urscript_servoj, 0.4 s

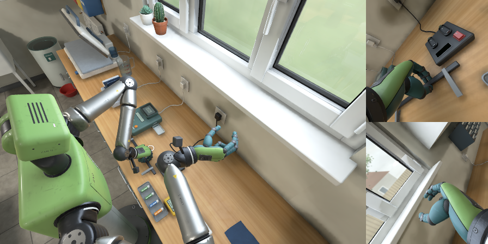R joints 98 49 -82 131 13 -92 172, 573 -161 454, 89 46 -1, 46 -89 0, 44, tips 15 17 125, 24 76 125, 6 76 125, -10 40 66, -21 39 59. L joints 95 23 -133 142 36 -92 135, 325 127 16, -3 13 -99, -99 -11 1, 10, tips 15 -33 124, 23 -59 125, 6 -59 126, -10 -40 60, -21 -40 54. Camera 254 -420 981, 31 55 -77, 87 -50 0
servoj([1.7021, 0.8636, -1.4269, 2.2818, 0.2258, -1.6097, 3.0085]) # right
rq_move(138) # right
set_thumb([0.015, 0.017, 0.125]) # right
set_index([0.024, 0.076, 0.125]) # right
set_middle([0.006, 0.076, 0.125]) # right
set_ring([-0.010, 0.040, 0.066]) # right
set_little([-0.021, 0.039, 0.059]) # right
servoj([1.6644, 0.3987, -2.3284, 2.4834, 0.6310, -1.6127, 2.3477]) # left
rq_move(227) # left
set_thumb([0.015, -0.033, 0.124]) # left
set_index([0.023, -0.059, 0.125]) # left
set_middle([0.006, -0.059, 0.126]) # left
set_ring([-0.010, -0.040, 0.060]) # left
set_little([-0.021, -0.040, 0.054]) # left

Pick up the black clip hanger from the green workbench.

servoj([1.7019, 0.8645, -1.4268, 2.2822, 0.2259, -1.6092, 3.0087]) # right
set_thumb([0.015, 0.017, 0.124]) # right
set_index([0.023, 0.076, 0.125]) # right
set_middle([0.006, 0.077, 0.125]) # right
set_ring([-0.011, 0.040, 0.065]) # right
set_little([-0.021, 0.039, 0.060]) # right
servoj([1.6804, 0.3883, -2.2899, 2.4902, 0.6772, -1.6247, 2.3406]) # left
rq_move(255) # left
set_thumb([0.018, -0.057, 0.114]) # left
set_index([0.022, -0.049, 0.121]) # left
set_middle([0.005, -0.045, 0.120]) # left
set_ring([-0.010, -0.042, 0.056]) # left
set_little([-0.021, -0.041, 0.051]) # left
